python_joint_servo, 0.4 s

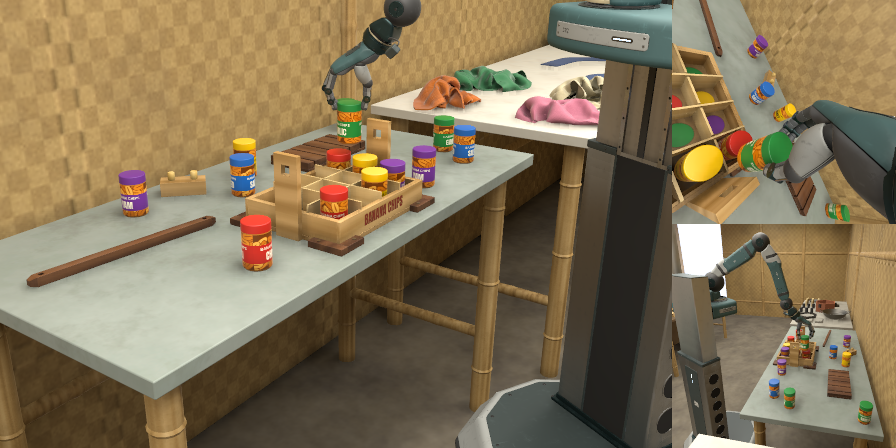R joints 53 47 116 -21 -17, 383 -417 201, -11 -14 -98, 77 -63 0, 47, tips 15 16 125, 21 78 125, 4 78 125. Torso joints 829. Base. Camera 1158 1019 572, -43 -83 -37, -89 46 -1
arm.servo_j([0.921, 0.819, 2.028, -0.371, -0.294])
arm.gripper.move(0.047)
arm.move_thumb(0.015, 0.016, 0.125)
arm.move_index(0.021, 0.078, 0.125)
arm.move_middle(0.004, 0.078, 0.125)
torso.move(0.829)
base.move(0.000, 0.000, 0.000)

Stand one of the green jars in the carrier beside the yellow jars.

arm.servo_j([0.738, 0.782, 2.117, -0.417, -0.285])
arm.gripper.move(0.032)
arm.move_thumb(0.016, 0.028, 0.123)
arm.move_index(0.021, 0.071, 0.124)
arm.move_middle(0.005, 0.074, 0.125)
